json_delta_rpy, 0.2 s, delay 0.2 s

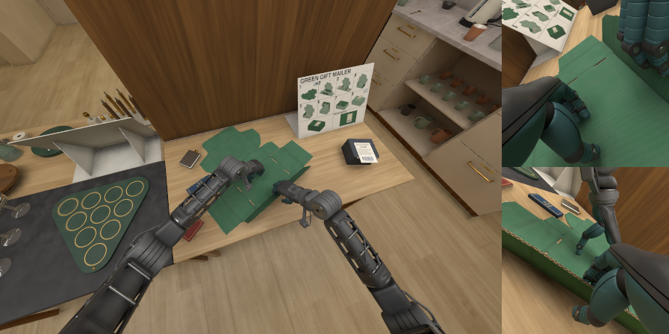R 472 -123 828, 12 12 -99, 71 68 17, 28, tips 15 26 124, 21 69 125, 4 69 125, -12 69 121. L 578 -20 798, 0 1 -100, -70 72 0, 42, tips 15 -19 124, 21 -75 125, 4 -75 125, -13 -76 122. Base. Head 0 60. Camera 227 0 1505, 50 0 -87, 0 -100 0

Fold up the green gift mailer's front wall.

{"left": {"position": {"x": -11.2, "y": 26.1, "z": 21.0}, "grip": 0.44}}
